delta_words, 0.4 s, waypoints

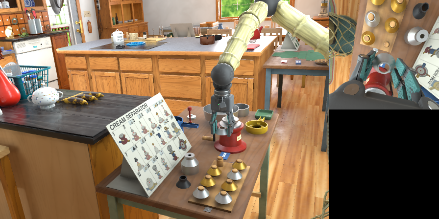R 201 511 1139, -1 100 0, -90 -1 44, 54. Base. Camera 668, -2 34 94, 100 7 0

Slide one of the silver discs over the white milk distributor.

R right 47 up 89 away 112 tipaway 0 close 4 B500500500
